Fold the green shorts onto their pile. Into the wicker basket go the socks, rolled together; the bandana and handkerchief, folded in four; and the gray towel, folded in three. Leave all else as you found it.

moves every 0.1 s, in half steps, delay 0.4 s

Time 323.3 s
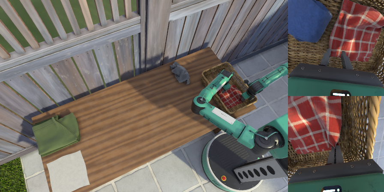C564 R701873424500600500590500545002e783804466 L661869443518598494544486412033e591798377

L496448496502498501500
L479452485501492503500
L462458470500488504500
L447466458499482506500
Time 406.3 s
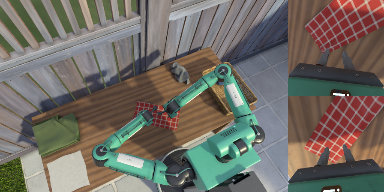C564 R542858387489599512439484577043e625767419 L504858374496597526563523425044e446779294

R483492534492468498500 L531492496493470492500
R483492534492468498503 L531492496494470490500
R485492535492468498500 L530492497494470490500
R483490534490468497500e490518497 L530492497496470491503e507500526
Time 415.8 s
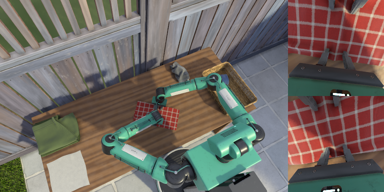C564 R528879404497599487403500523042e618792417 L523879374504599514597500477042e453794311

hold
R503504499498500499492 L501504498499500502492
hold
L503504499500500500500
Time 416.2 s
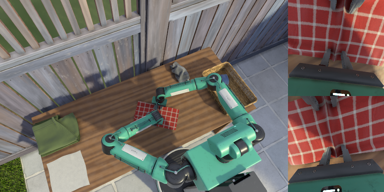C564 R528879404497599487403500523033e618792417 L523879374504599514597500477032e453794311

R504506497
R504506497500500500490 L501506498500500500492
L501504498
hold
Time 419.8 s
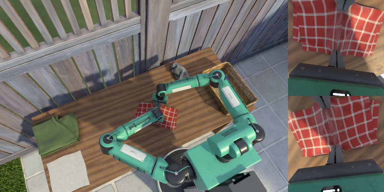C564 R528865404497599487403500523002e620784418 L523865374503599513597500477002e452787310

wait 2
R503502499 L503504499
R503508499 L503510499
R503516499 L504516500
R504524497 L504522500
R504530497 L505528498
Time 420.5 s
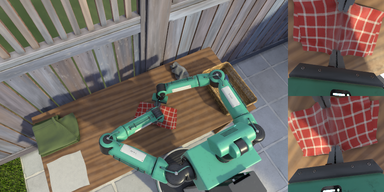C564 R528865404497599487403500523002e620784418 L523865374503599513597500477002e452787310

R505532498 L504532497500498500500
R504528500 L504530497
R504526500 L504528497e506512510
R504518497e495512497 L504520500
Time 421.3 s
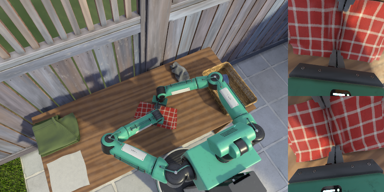C564 R529876404497599487403500523002e619790418 L524876374503599513597500478002e453793311

hold
R500496500500500500512 L501500498500500500512
R500494500500500500524 L501498498500500500524
R503492499 L503496499
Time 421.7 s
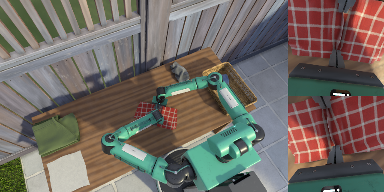C564 R529877404497599487403500523002e619791418 L524876374503599514597500478002e453793312

R503492499 L503492499
R503494499 L504492497
hold
hold
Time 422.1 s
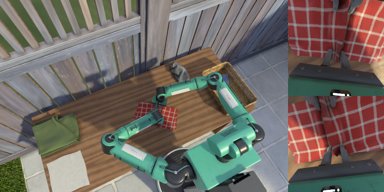C564 R529877404497599486403500523026e619790418 L524877374503599513597500478026e453793311

R503498499
R503496499
R503490499 L502490501
R501480498499500502503 L500480500500500500503
R501466498 L500466500
R503456499 L501456498499502502503
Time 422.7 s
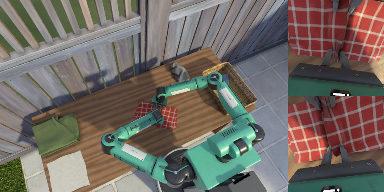C564 R529876404497599486403500523026e619790418 L524876374503599514597500478026e453793311

R510452498 L508452497
R520458496500500500503e519470507 L518458496500500500505
R538470496 L535470493
R549482496 L546480489502500501505
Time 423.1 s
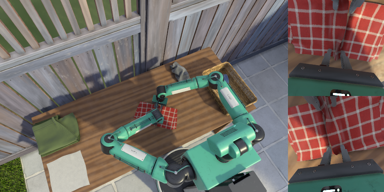C564 R529872404496599486403500523029e620788418 L523872374503599513597500478029e452791311

R558490496 L554490487
R561490495500500500503 L555492488500500500506
R562492493 L555492488
R562492493e553488511 L556492486500500500505e527498545
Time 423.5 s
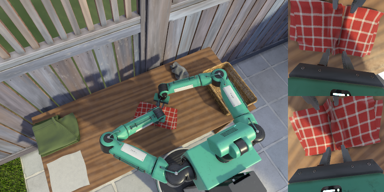C564 R534863403496599486403500523032e627782421 L528863373503599514597500477042e453787314

R562492493e552488508 L556492486
R562490493500500500503e555492507 L556492486500500500505
R557492493e549492505 L551492488
R550494494 L547496488
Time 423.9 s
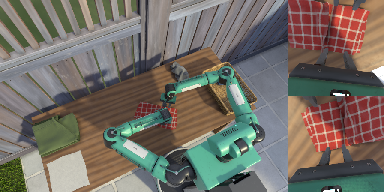C564 R546862402496599486403500523035e638779423 L539862370503599514597500477053e458787322

R538494495 L535496488
R527494496 L524496492
hold
L504498497500500500503
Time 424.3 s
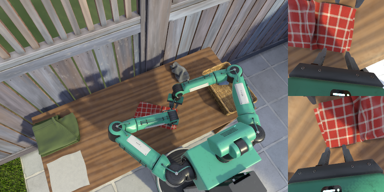C564 R558861401496599487403499523038e649777425 L550861368503599514597500477058e464788330

hold
hold
hold
hold
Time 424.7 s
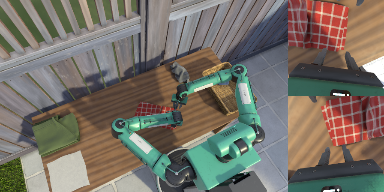C564 R563860401496599486403499523038e653777425 L555860366503599514597500477058e466789333

hold
hold
hold
L499500497
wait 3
R501506498 L501504498
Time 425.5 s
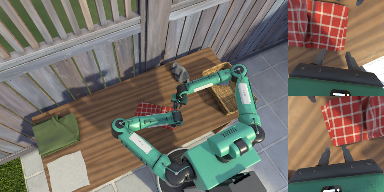C564 R563860401496599486403500523038e653777425 L554860366503599514597500477061e466789333

R498514499 L503512499
R497526501 L503526499
R497534501 L502536501
R496542500 L503544499
R496544500e483522498 L503546499
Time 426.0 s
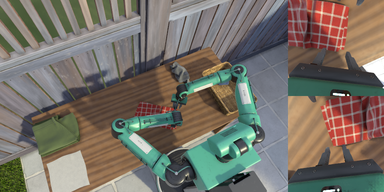C564 R563862401496599486403500523038e652778425 L555862366503599513597500477061e466790333

R496544500500500500500 L503544499
R496538500 L503538499
R497530501 L503530499
R499518502 L503518499
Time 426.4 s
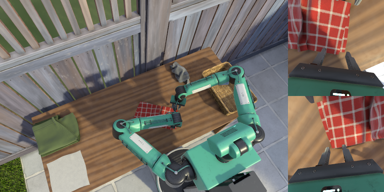C564 R562870402497599486403500523038e650783425 L555871367503599513597500477061e467795333

L503508499
hold
R501498498
hold
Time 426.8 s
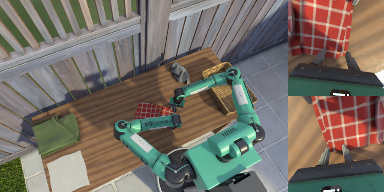C564 R561877402497599486403500523038e648786424 L555877367503599513597500477061e468799333

hold
R499500497 L501500498
R499504497 L501502498
R500506496 L501504498
R502506496 L500504500500502500500
R501504498 L500504500
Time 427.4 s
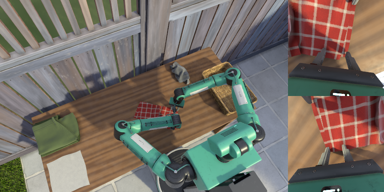C564 R561878402496599486403500523038e648787424 L555878367503599513597500477061e468800333

R501504498 L501504498
R501504498 L501504498
R502506496 L501504498
L501506498
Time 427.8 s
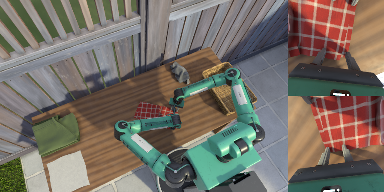C564 R561879402496599486403500523038e648788424 L555879367503599513597500476061e468800333

hold
L501504498
R501506498498500499496 L501504498500500500493
R502504496 L504504497
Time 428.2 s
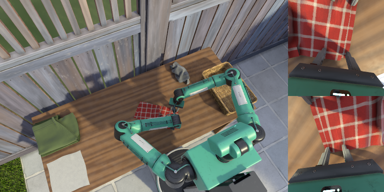C564 R561879402496599487403500523038e648788424 L555879367503599514597501476061e469801333

R504504496500500500496 L508504497500500500493
R506504496 L511504496
R508504497500500500496 L511504496501498498492
R508504497 L512504495
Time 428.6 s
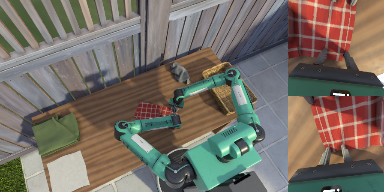C564 R561879402497599486403500523034e647788424 L555879367503599514597501476054e469801333

R506504496500502500496 L510504494498500499493
R509506496 L512504495
R508504497498500499496 L511504496500500500492
R508504497 L512504495
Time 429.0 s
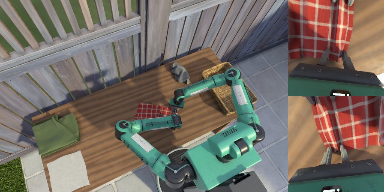C564 R562879402497599487403500523026e648788424 L557879367503599514597501477039e470802334

R506504496500500500496 L510504494499500497493
R508506497 L510504494
R508504497500500500496 L509504496500500500493
R505504498 L506504496500500500500
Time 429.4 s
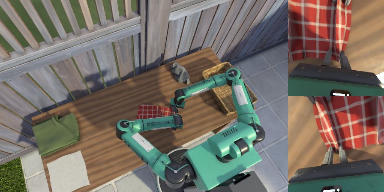C564 R563879401497599486403500523018e649788424 L559879367502599514597501477025e471802335

R501506498498500499497 L499504497500500500496
R498506499 L496504498
R498504499500500500495 L494504499
R497504501 L491504500
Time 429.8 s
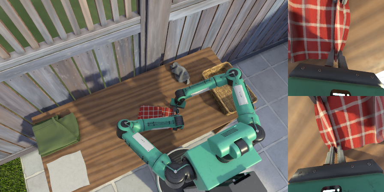C564 R563879401496599486403500523010e650788424 L560879366503599514597501477012e472803336

L491504500
R498506499 L494504499498500499495
hold
R500504500 L498506499500500500500
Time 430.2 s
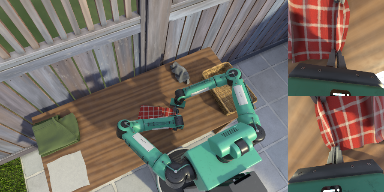C564 R563879401497599486403500523002e649788424 L560879366503599514597500477007e472803336

hold
hold
R500498500 L499500497
R500492500 L496494498
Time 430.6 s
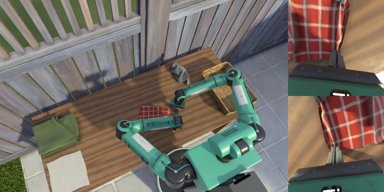C564 R563879401497599486403500523002e649788424 L559879367503599514597500477003e471802335

R500480500 L496480498
R500468500 L496468496
R500462500 L496462496
R500460500 L495460497
R498460499 L494460499
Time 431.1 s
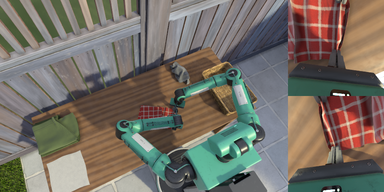C564 R562878401497599486403500523002e650787424 L558878367503599514597500477003e470801334

R497460501 L494462499
R499460502 L494460499
R500458500 L495460497
R500460500 L495462497
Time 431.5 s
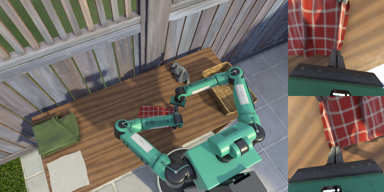C564 R562870401496599486403500523002e651783425 L557870367503599514597500477003e468797334

R499466502503500499500e500474500 L496466498
R499474502 L497476496
R502482501 L497482496
R502490501
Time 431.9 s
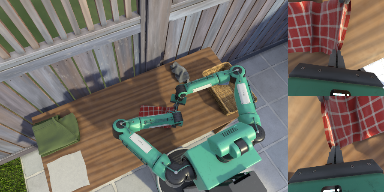C564 R562861402497599486403500523002e652779425 L556861367503599514597500477003e467792333

hold
hold
hold
R500492500 L499492497
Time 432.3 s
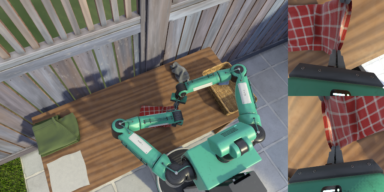C564 R562857402497599486403500523002e652776425 L555858367503599514597500477003e466789332

R497482501 L495482497
R495466502 L492466498498498499500e492472494
R490454502e496480498 L489454499
R487446503e490472497 L487446500499498502500
R487442504500498500500 L484442501499498502500
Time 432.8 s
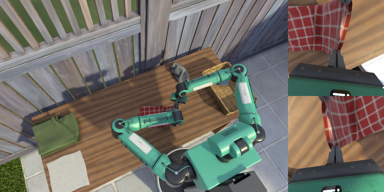C564 R561856402497599487403500523002e652775425 L555856367503599514597500477003e465788332

R487442504 L483442503
R487442503 L485442504
R490442502 L486442502
R492440503e494468495 L487440500
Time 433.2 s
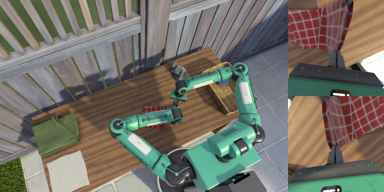C564 R559845402497599486403500523002e651770424 L552845368503599513598500478003e464780330

R493440501 L491440500
R496438500501502498500 L494440499500502500500
R497440501 L494440499
R499440502500504500500 L494440499500502500500
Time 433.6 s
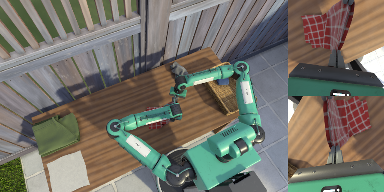C564 R556833403497599486403500522002e650765423 L549833369503599513598500478003e461773327

R499440502e499470493 L494442499498504499500
R500438500500504500500 L496440498
R500438500503504499500 L496440498500504500500
R503440499503506499500 L495442497499506502500
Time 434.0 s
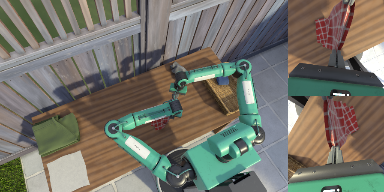C564 R555821403497599486403500524002e650759422 L547821369503599513597500477003e461767324

R508442493500510500500 L496442496499510502500
R514444489500514500500e513470491 L497444492500514500500e499474488
R521446486500520500500e519466489 L499446493500520500500e499476488
R524446483501522498500 L498446490500522500500
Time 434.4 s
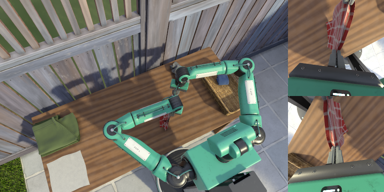C564 R555808403497599487404500527002e650752420 L546808369504599513596500474003e460761322

R525448481501524498500 L498448490500522500500
R525448481500524500500 L498450490500524500500
R524450479500524500500 L497452492499524502500
R524454479500524500500 L499454493499524502500
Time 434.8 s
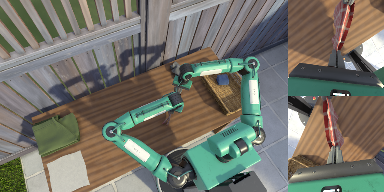C564 R559797400495599487408500539002e655746418 L545797368506599512592500461003e460756320

R525462477501526498500e523472485 L500462491499524502500
R526468475501526498500e523472485 L502470492500526500500
R526472471499526497500e522476487 L502474492500526500500
R524476470498526499500e522478487 L501476494500526500500
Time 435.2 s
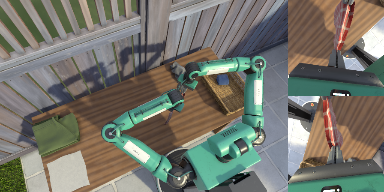C564 R563787396492599488416500555002e660740416 L545786367507599511584500446003e461753319

R524478470500528500500 L501476494500526500500
R523476471500528500500 L503476495500526500500
R524476470500526500500 L504476493500528500500
R524476470500526500500 L501476494500528500500
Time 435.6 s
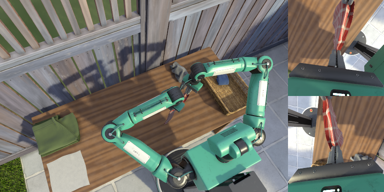C564 R568781390491599490428500569002e665734412 L545781366510599510572500431003e461752319

R522476473501526498500 L501478494499524502500
R520478474499524497500 L502480492499522502500
R517484479498518499500 L501484494500518500500
R513490487500510500500 L500490496500512500500e502498501
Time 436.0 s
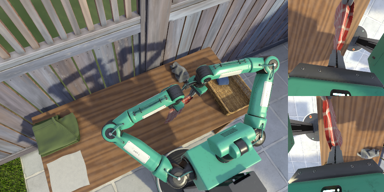C564 R572777385488599492441500581002e669731410 L545776365511599508559500419003e461752319

R508496493501504498500 L499494497e501494498
R504498497501502498500
hold
hold
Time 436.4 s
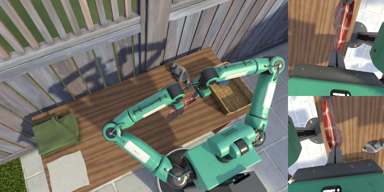C564 R576773380487599493455500589002e673727407 L546773364513599506546500411003e462752321

hold
hold
hold
hold
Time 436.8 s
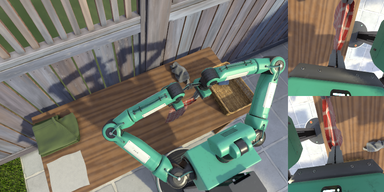C564 R576772380487599494456500590002e673726407 L545772364513599506545500411003e462751320

hold
hold
hold
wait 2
R503498499
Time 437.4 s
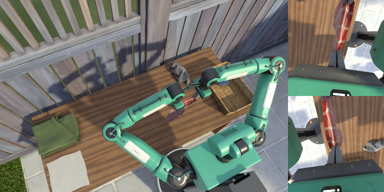C564 R576772380487599494456500590002e673726407 L546772364513599506545500411003e462751320

R501498498 L501498498499500502500
R499498497 L503498499
R499498497
L501500498
L501500498
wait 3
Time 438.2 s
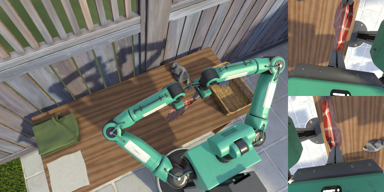C564 R576772380488599494456500590002e672726406 L546772364512599506545500411003e463751321

hold
B500497500
B499490500
B498481500
B496473500
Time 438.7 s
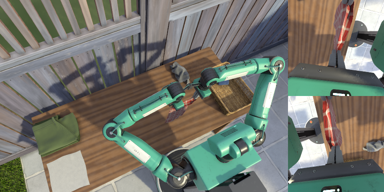C564 R575772380488599494455500590002e672726406 L546772364512599506545500411003e463751321

B496465500
B495458500
B495452501
B493446501
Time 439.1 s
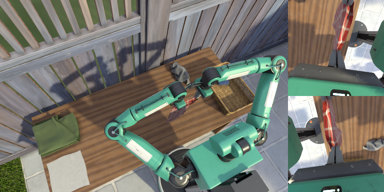C564 R581772382488599494455500589002e679726409 L552772367512599506545500411003e469751323

B493441501
B492436500
B492432500
B492430500
